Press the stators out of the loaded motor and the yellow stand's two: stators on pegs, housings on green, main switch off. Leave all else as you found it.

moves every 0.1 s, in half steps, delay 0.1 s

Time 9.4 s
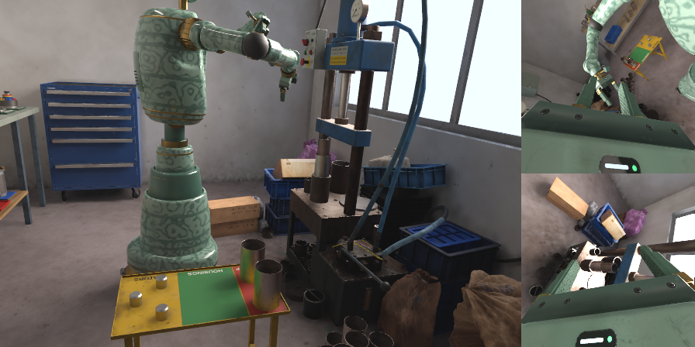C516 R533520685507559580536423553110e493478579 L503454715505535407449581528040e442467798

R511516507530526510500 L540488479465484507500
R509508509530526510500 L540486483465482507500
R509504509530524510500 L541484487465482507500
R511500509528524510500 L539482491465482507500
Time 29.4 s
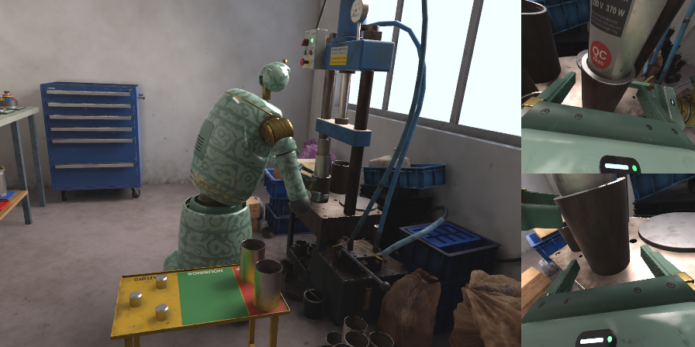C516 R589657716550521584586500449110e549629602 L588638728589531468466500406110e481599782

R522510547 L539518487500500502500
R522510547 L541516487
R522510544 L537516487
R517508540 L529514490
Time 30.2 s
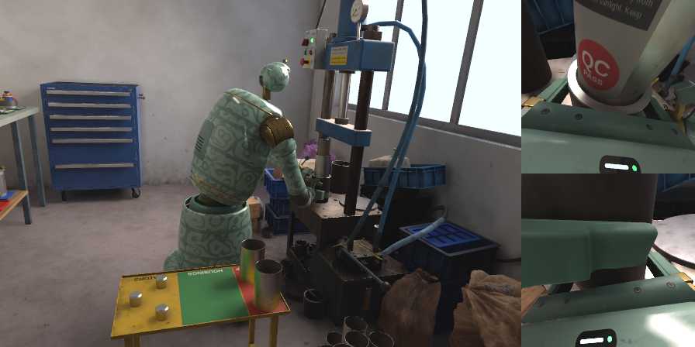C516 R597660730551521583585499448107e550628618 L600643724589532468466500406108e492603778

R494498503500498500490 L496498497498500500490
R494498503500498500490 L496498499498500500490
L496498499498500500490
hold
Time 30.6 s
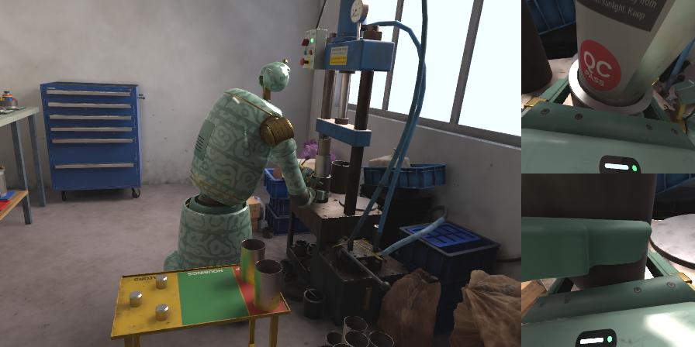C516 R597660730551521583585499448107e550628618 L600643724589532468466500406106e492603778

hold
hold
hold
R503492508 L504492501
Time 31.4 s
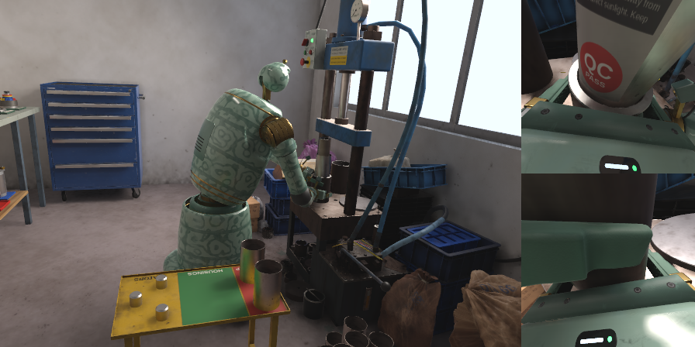C516 R599660731550522584586500449107e551627618 L601643725589533468466500406106e493602778

R534486516500502498500 L536484513
R534486514 L534484514
R534486514 L534484516
R534486512 L532484516
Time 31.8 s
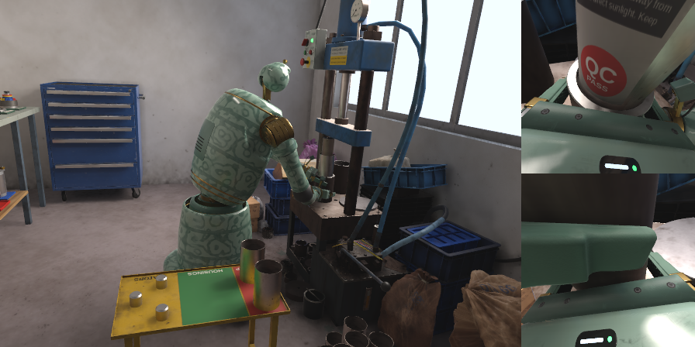C516 R604660734548522585587500451107e554625622 L607643727588533466464500407106e497601778

R534488512 L530484516
R534488512 L532486516
R532488510 L530486514500496498500
R534490510 L532486516
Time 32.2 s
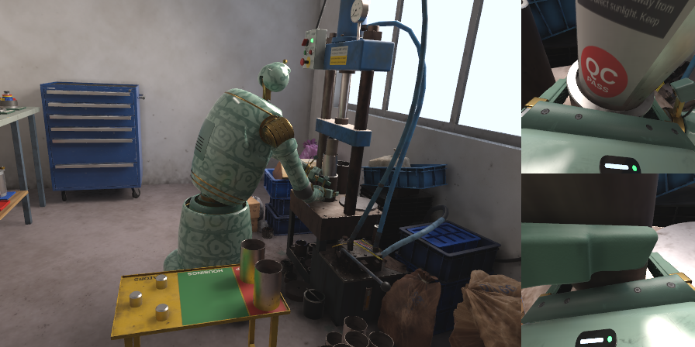C516 R610659736548522585587500450107e554623627 L613643729588532466464500407106e501601777

R530492510e512484527 L528486514
R515498504e500494516 L513492510
R502504500500504498500 L499498504
R496504497
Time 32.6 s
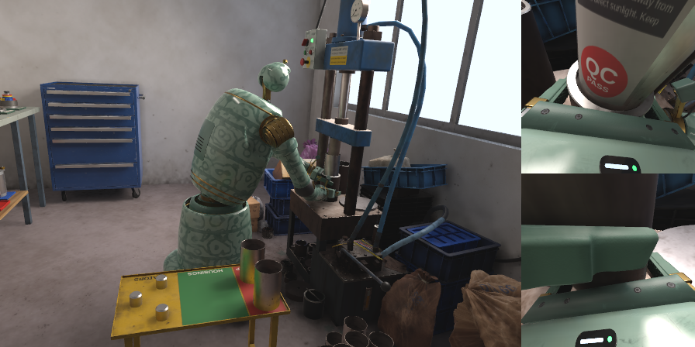C516 R613659737549521585587500450107e556621630 L616643730589531466464500407106e504601776

R497504496498502500510 L498498502500496500510
L498498502
hold
hold
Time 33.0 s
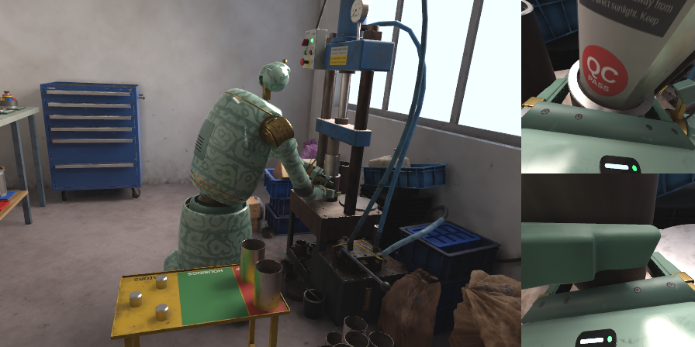C516 R612660737549522584586500450110e555621630 L615643730589531467465500406110e503601775

R502500500500502500500
L498498500500500500500
hold
hold
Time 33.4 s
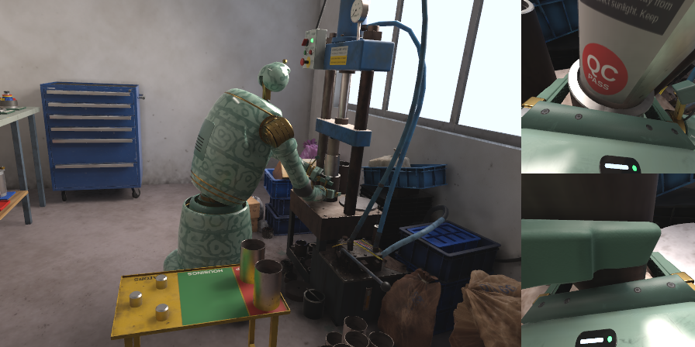C516 R612660737550522584586500449110e555622630 L615643730589531467466500406110e503602775

hold
hold
L500496498
R498496500
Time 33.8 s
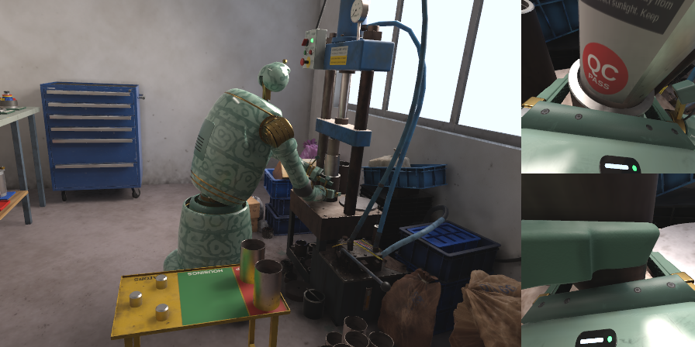C516 R612660737550522584586500449110e555622630 L615643730589531467466500406110e503601775

hold
hold
hold
R489492481e490516473 L483490506
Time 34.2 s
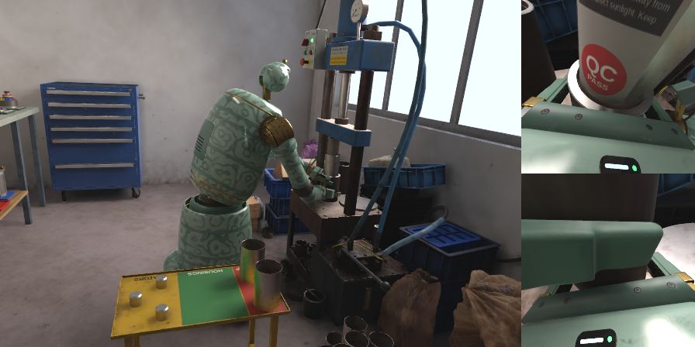C516 R612660737550522584586500449110e555622630 L615643730589531467466500406110e503601776

R481486462502500498500e493522444 L465484513
R472480443502502498500e507520416 L448478519
R462474424e514516391 L431468525500500498500
R453472403502506502500e500516377 L419454531499498494500
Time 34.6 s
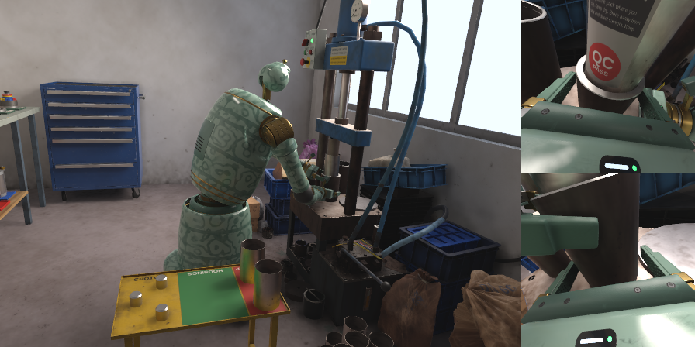C516 R608657728551521583585500448110e554625620 L607640733589531468466500406110e497599779

R458468393507514505500 L419436531496494486500
R467468389509520507500 L428422532493492479500
R477468386511524509500 L435412529493490475500
R481468386511528509460 L441408528492488471500
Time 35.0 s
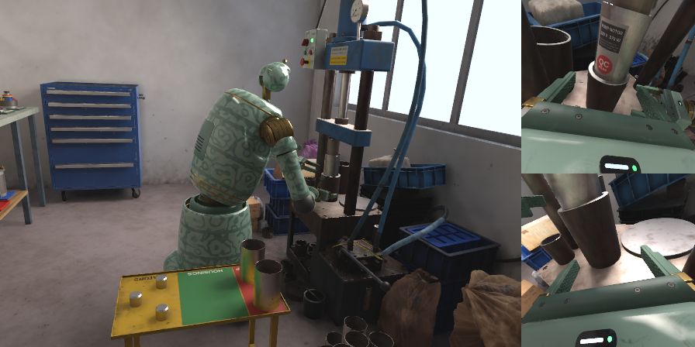C516 R599651703559521578578507438110e549628591 L589624740594519472471500404110e472597783

R481468384513530508460 L443406528492488469500
R481470384513530508460 L447416527492488473500
R481470384513530508476 L458434522493490479500
R481470384511530509500 L474456516496492484500
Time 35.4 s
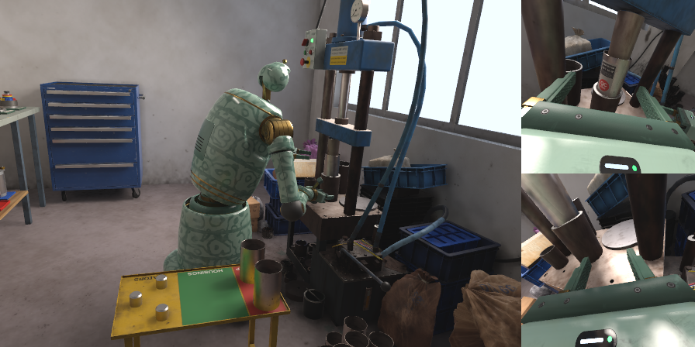C516 R595646682571520568565517426052e538628578 L579609745598502478478500402110e458600778

R481470384511530509500 L487480508
R482472381513532510500
R484474379513534510500 L500498500
R486478377513536510500e432456440
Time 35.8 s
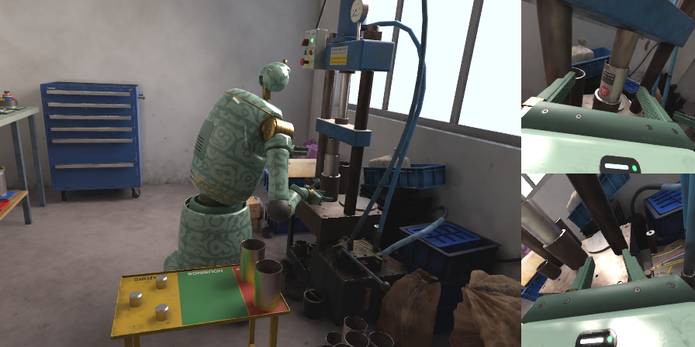C516 R591640658582522553547528416050e523623563 L577605746598497480480500402110e452603774

R488484377513536510500
R492492382513536510500
R497498385513538510500
R500504391513540510500
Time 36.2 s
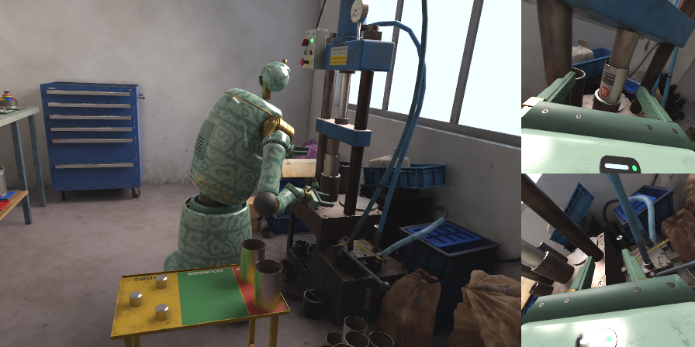C516 R589637634590525535523539411050e510613551 L577605746598497480480500402110e452603774

R504512397514538512500
R508518404514538512500
R512524410514538512500
R515530413514540512500e472502514
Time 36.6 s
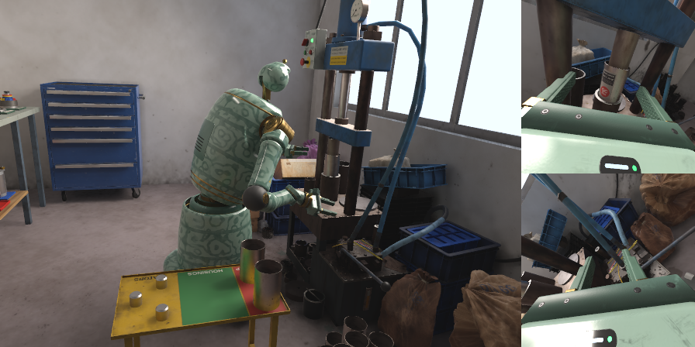C516 R590640614594532514496549413050e500607548 L577605746598497480480500402110e452603774

R518536419514538512500
R520542425514538512500
R523546432514538512500
R526550436514538512500
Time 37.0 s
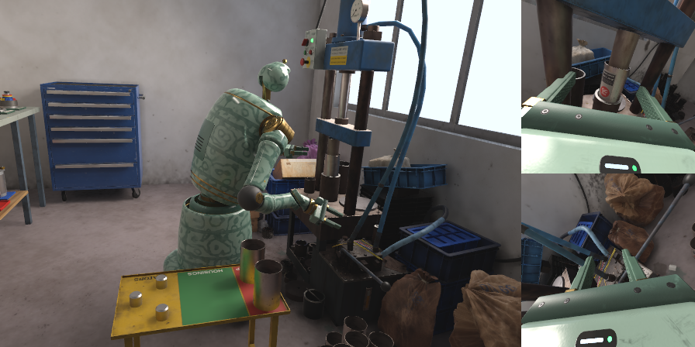C516 R595648598591541493469556423050e495608551 L577605746598497480480500402110e452603774

R527552442514536512500
R527554446514536512500
R527556446514536512500
R527556446514536514500
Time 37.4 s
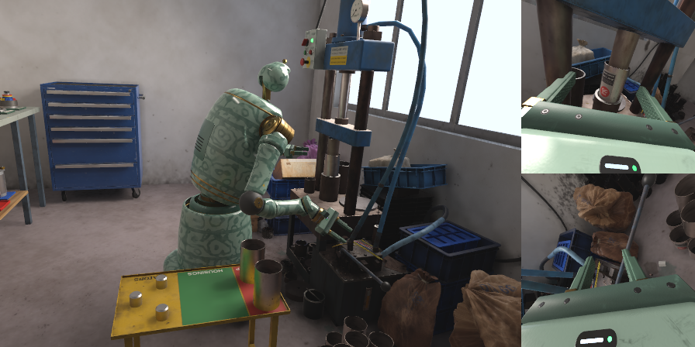C516 R601660587583550475446559439050e496615559 L577605746598497481481500402110e452603774

R525556448514536514500
R526554450514536514500
R526554450514536512500
R522550455514532512500
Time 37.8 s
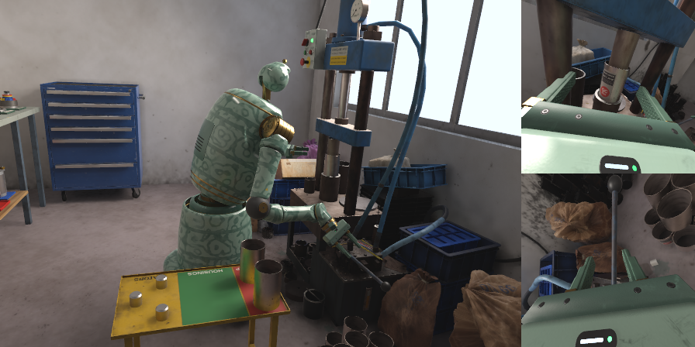C516 R608673574567562460426557465050e505625569 L577605746598497481481500402110e452603774

R516540466510524511500
R511524476507516507500
R505510489
hold
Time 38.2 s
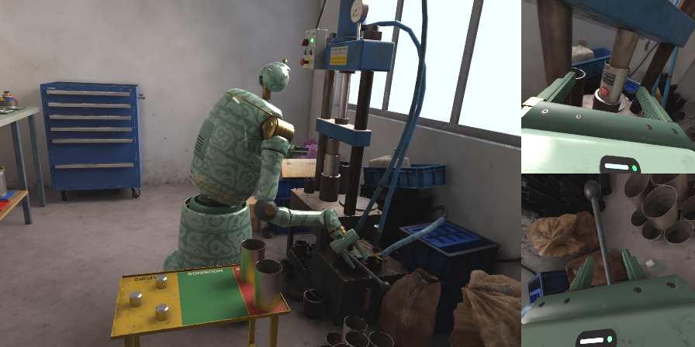C516 R611679569558568455419554478050e510627573 L577605746598497481481500402110e452603774

hold
R500498500
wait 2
R515512490
R532526480
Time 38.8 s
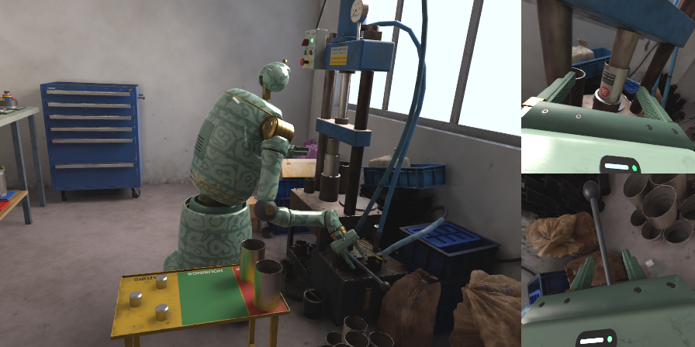C516 R611679569558568455419554478050e511627573 L577605746598497481480500402110e452603774

R541534474
R541534474
R541536474
R543536474
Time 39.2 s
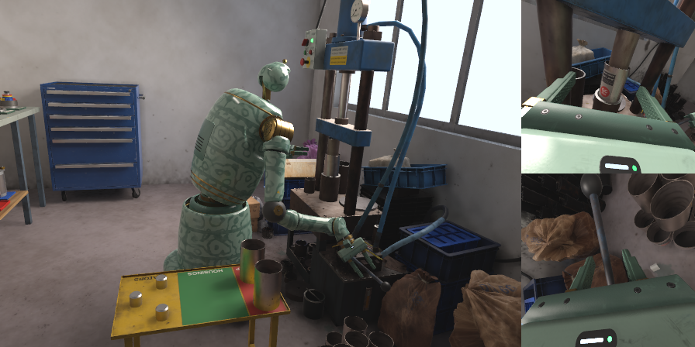C516 R620686563558568455419554478050e519628572 L577605746598497481481500402110e452603774

R539534477
R532526480
R519516489
R508504497500500500460
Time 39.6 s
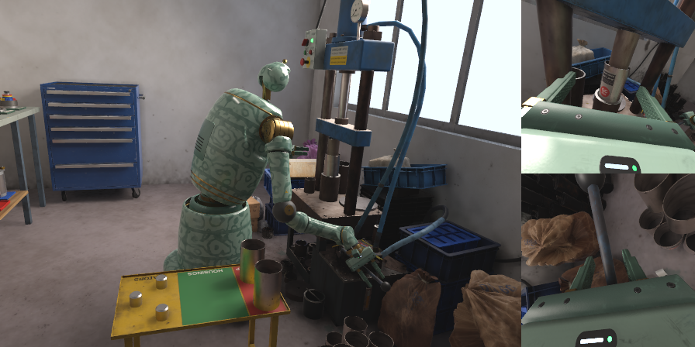C516 R628693559558568455419554478050e529627572 L577605746598497481481500402110e452603774

R500500500500500500460
R498498500500500500468
R506494501500500498500
hold
hold
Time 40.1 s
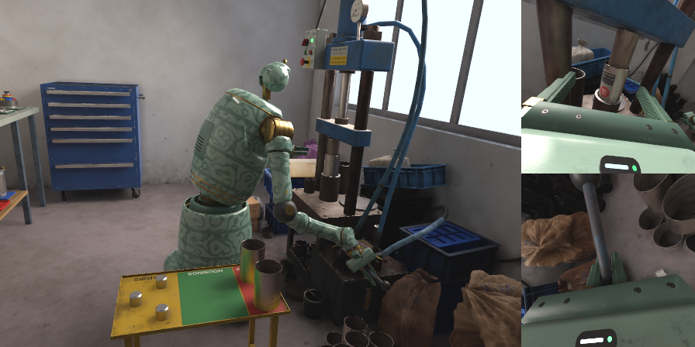C516 R628694558558568455419554478013e530627572 L577605746598497480480500402110e452603774

R506540499514500502500
R506586499527500507500
R503610504533500508500
R501602510529500508500
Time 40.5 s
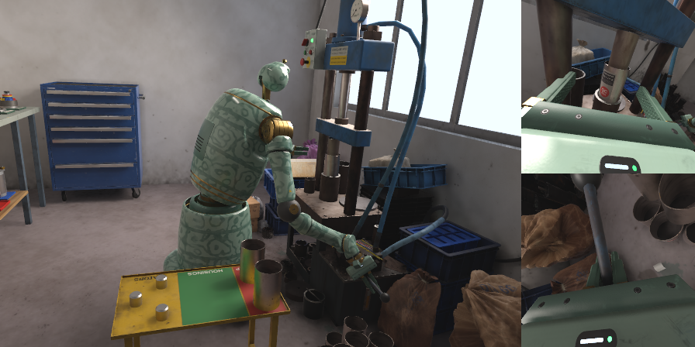C516 R628705558556575465418555485013e534627572 L577605746598497480480500402110e452603774

R501568510517500506500
hold
hold
hold
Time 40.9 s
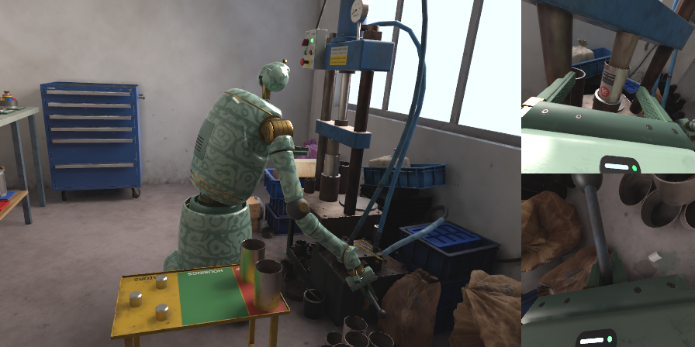C516 R628716559553581475416554493013e542625574 L577605746598497480480500402110e452603774

hold
hold
hold
hold
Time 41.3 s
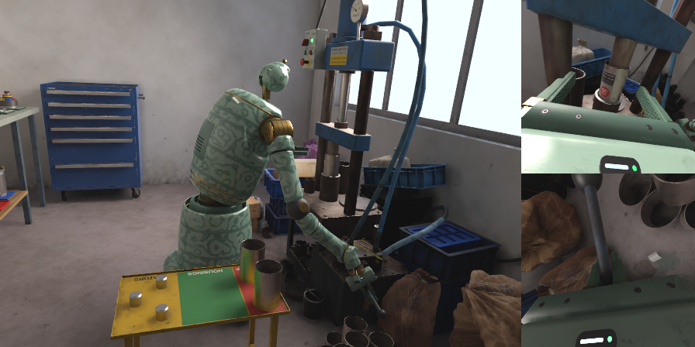C516 R628716559553581475416553493013e543625574 L577605746598497480480500402110e452603774

hold
hold
hold
hold
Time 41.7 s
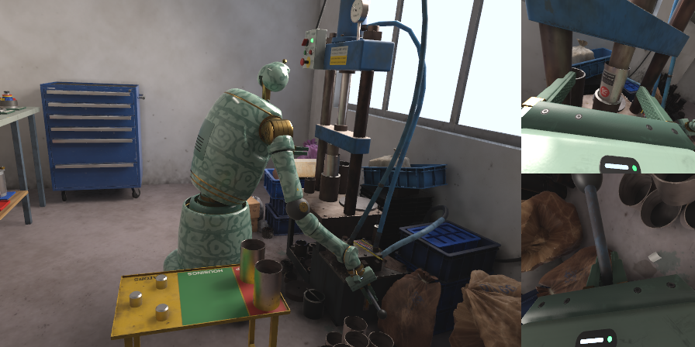C516 R628716559553581475416553493013e543625574 L577605746598497480480500402110e452603774

hold
hold
hold
hold
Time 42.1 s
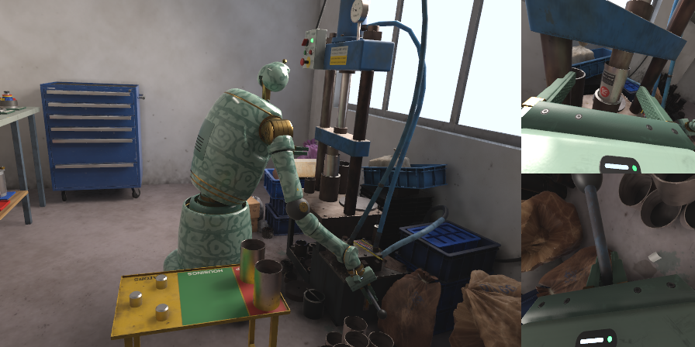C516 R628716559553581474416553493013e543625574 L577605746598497480480500402110e452603774

hold
hold
hold
R504500501492498499500
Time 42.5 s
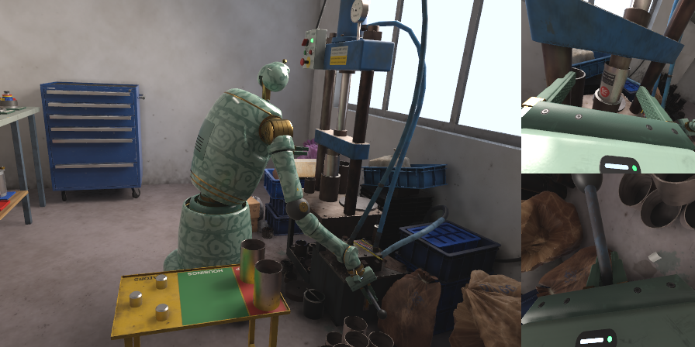C516 R628716559553581474416553493013e543625574 L577605746598497480480500402110e452603774

R504476497486498498500
R505446495477498495500
R508418497469498492500
R506404499467500492500
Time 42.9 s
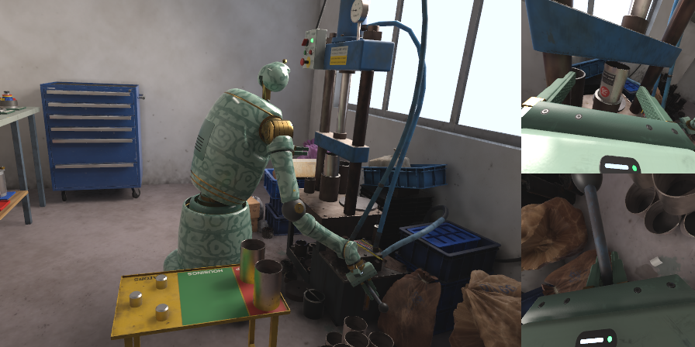C516 R628708558555577467417554487013e538626572 L577605746598497481481500402110e452603774

R506420503475500493500
R505446505485500494500
R507472505494500497500
hold
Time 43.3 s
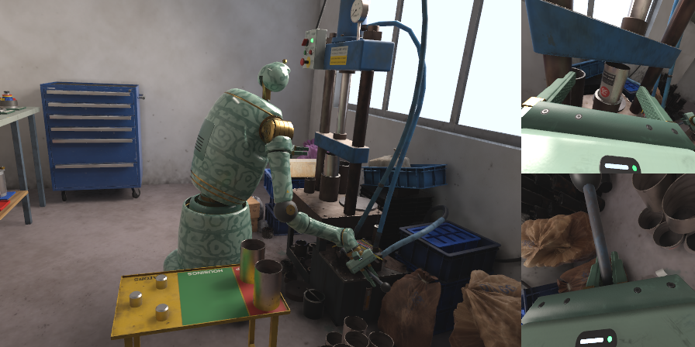C516 R628694558558568455419555478013e530627572 L577605746598497481481500402110e452603774

hold
hold
hold
R504452512488500498500
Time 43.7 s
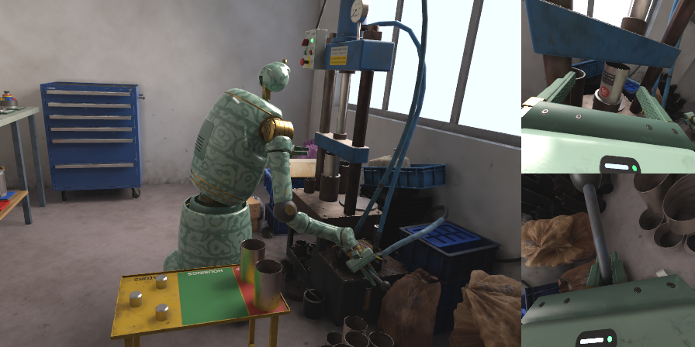C516 R628694558558567455419555478013e530627572 L577605746598497480480500402110e452603774

R501410524473500493500
R499390536469500492500
R499398540471502492500
R500432532483502494500
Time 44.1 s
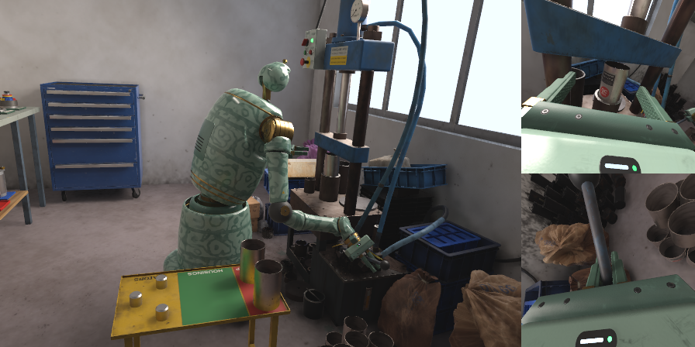C516 R626676563562553442422553465013e524629574 L577605746598497480480500402110e452603774

R502468518
R505488509502504500500
R505490509
hold
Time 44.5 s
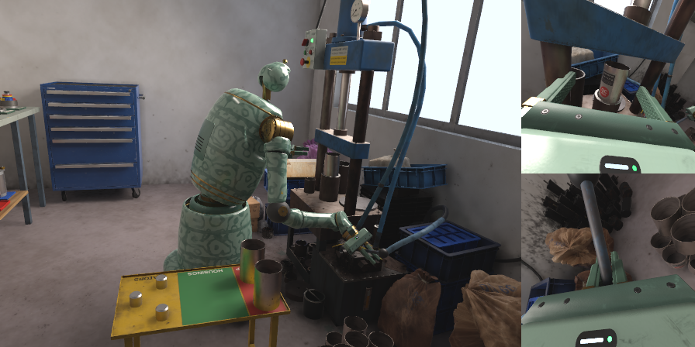C516 R626673564563550441423552463013e523629575 L577605746598497480480500402110e452603774

hold
hold
hold
hold
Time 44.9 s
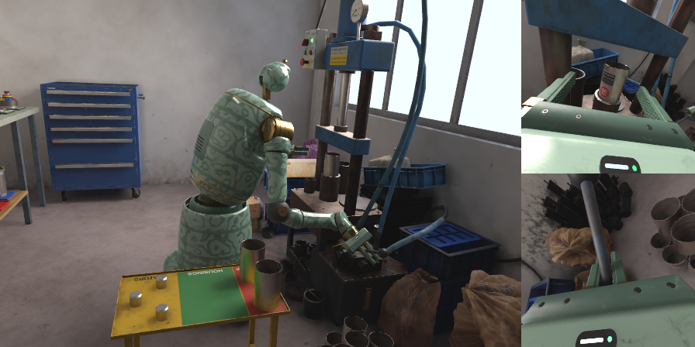C516 R626673564563550441423552463013e523629575 L577605746598497480480500402110e452603774

hold
hold
hold
hold
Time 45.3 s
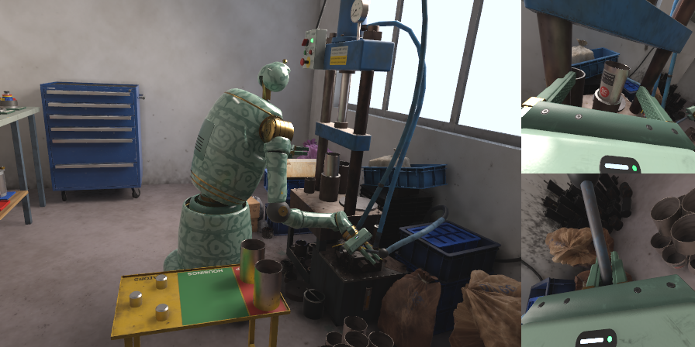C516 R626673564563550441423552463013e523629575 L577605746598497480480500402110e452603774

hold
hold
hold
hold
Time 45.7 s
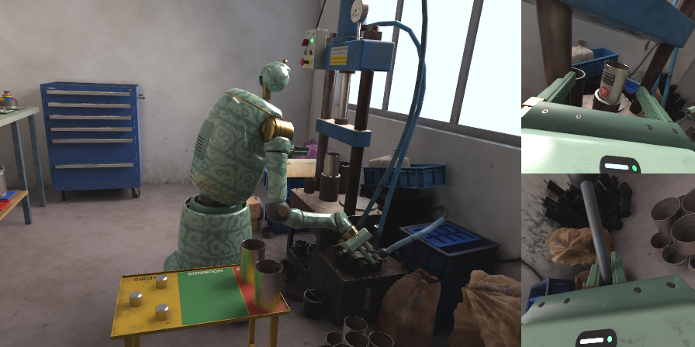C516 R626673564563550441423552463013e523629575 L577605746598497480480500402110e452603774

hold
hold
hold
hold
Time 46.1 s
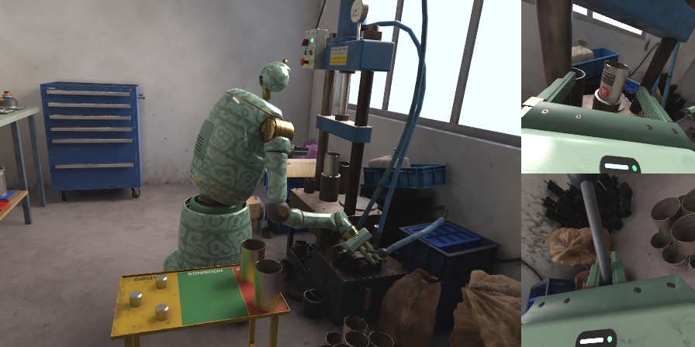C516 R626673564563550441423552463013e523629575 L577605746598497480480500402110e452603774

hold
hold
hold
hold
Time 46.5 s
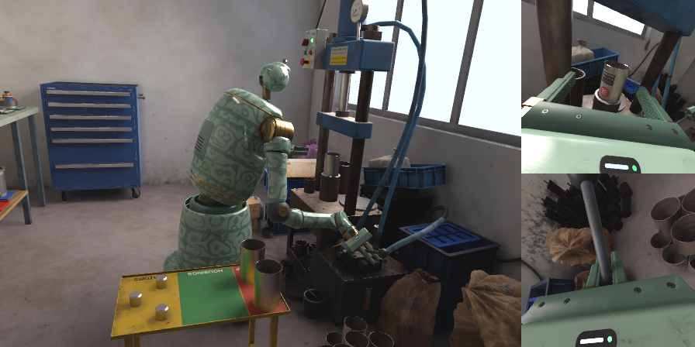C516 R626673564563550441423552463013e523629575 L577605746598497480480500402110e452603774

hold
hold
R505494509
R506506503508504501500
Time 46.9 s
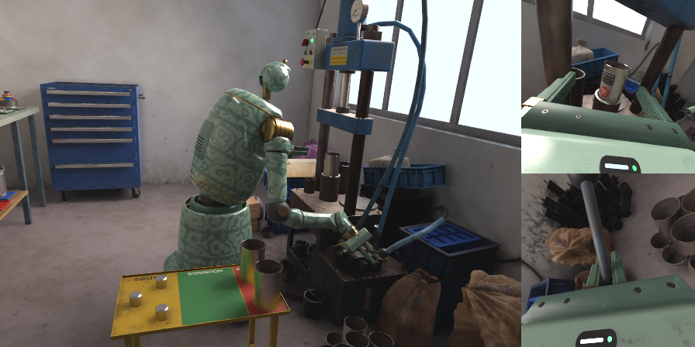C516 R626673564563550441423552463013e523629575 L577605746598497480480500402110e452603774

R509526495516504502500
R510558485525504505500
R512580480529504506500
R510580483527504507500
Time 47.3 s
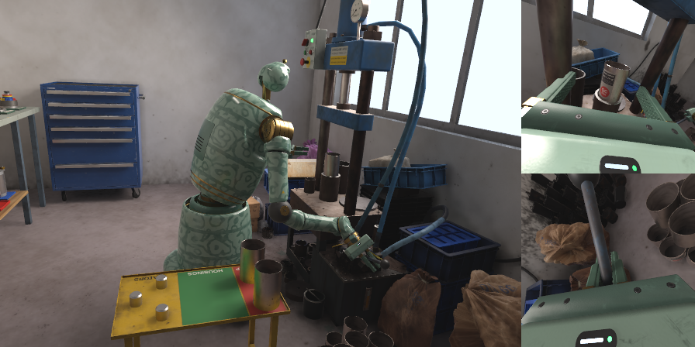C516 R627682561561559447421554470013e525628573 L577605746598497481481500402110e452603774

R509564491523504505500
R508536497512502502500
R506510501
hold
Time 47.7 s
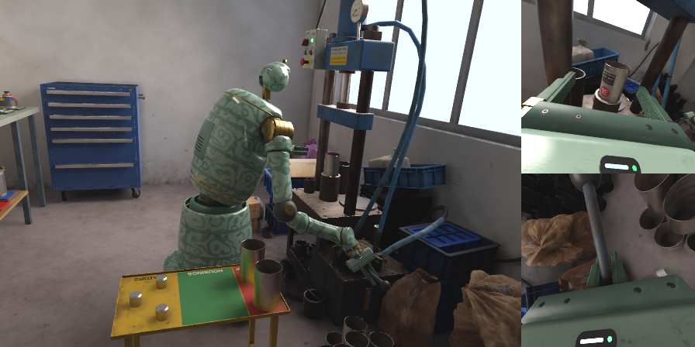C516 R628694558559568456419555478013e530627571 L577605747598497481481500402110e452603774

hold
R506496503498502500537 L522508487501502508500
R505494505498500500500 L547518476502504516500e574462555
R489486510 L565524471505504522500e598460554
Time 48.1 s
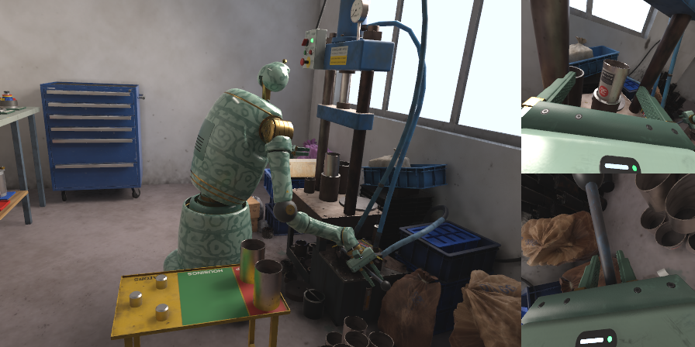C516 R629693559559567455420555477050e530627572 L582607744598502479479500402110e460599779

R474470518 L570528467507506525500e606468538
R458456532500498498500 L578532463508506527500e617468529
R444448546497494496500 L586536460508508529500e625470516
R435460555491486493500 L584532463507506525500
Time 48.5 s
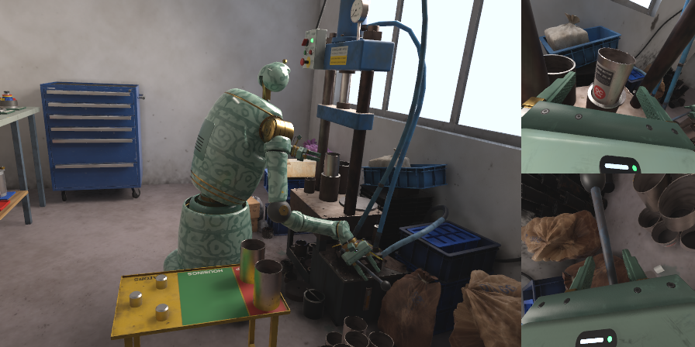C516 R622687564560567456420555476050e524627571 L596612737596518476476500403110e476595784

R435482559486478488500 L575526470504504516500
R436504563484472484500 L563522475501502508500
R440510562484470482500 L554516483
R440512562484468484500 L537508487
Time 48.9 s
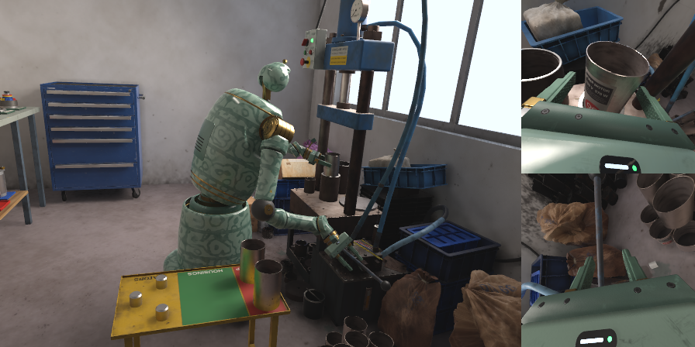C516 R608684576572557460430559459050e508626571 L611618732593527474473500404110e496594783

R440514562484466484500 L515502494500498500460
R442512564484468484500 L502500500502498500460
R442508568484468484500 L498498500500500500460
R451502571484468484500 L498498500500502500490
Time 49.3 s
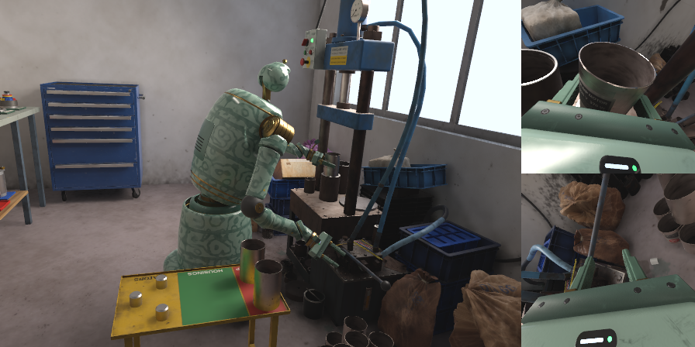C516 R596687589585544472449560438050e498624571 L615619731593527475474500404083e501595781

R455498574484466484500e493494495 L498498500500500500490
R462490582484466486500e499498496 L500498500500500500490
R469482585484468486500e502500500
R480474589484468486500 L500484500
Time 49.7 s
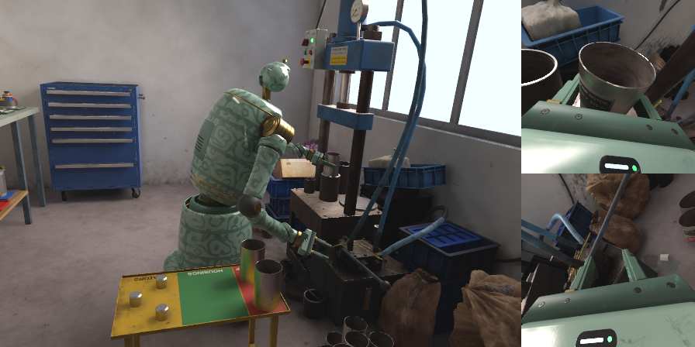C516 R586686606594532489472556422050e495622571 L615619731593527474473500404083e501595781

R486466595484468488537 L498462500
R495458600484468488500 L498438498
R502450605484468488500 L498422498
R510446604485468490500 L496418503
